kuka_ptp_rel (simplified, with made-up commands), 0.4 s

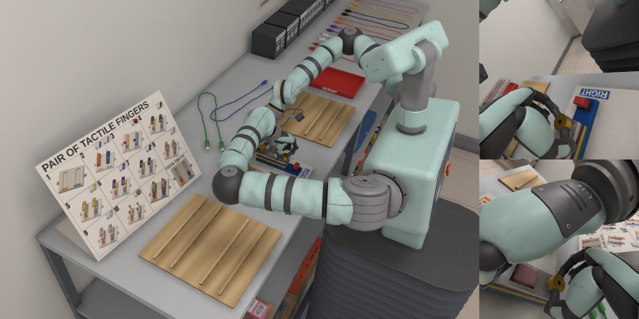R joints 96 58 -91 112 96 -40 19, 475 -47 905, 0 0 -100, 38 93 0, 9, tips 13 24 91, 16 53 92, 6 38 53. L joints 87 37 -74 100 128 -69 -26, 392 -51 905, 0 0 -100, 48 88 0, 8, tips 16 -24 91, 17 -53 92, 5 -37 53. Torso joints 209. Base. Camera 11 926 1847, 36 -64 -68, -87 -50 1

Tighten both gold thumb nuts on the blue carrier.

R: PTP_REL {A1 -4.49, A2 -2.17, A3 6.00, A4 -7.62, A5 23.68, A6 -7.55, A7 -34.17}
R: GRIP(13.7)
R: SET_thumb({thumb_x -1.7, thumb_y -11.0, thumb_z 3.2})
R: SET_index({index_x -1.1, index_y 10.8, index_z 3.3})
L: PTP_REL {A1 1.88, A2 4.25, A3 -3.76, A4 7.88, A5 -15.95, A6 12.30, A7 21.53}
L: GRIP(13.5)
L: SET_thumb({thumb_x 0.3, thumb_y 10.3, thumb_z 4.3})
L: SET_index({index_x -1.1, index_y -10.7, index_z 3.2})
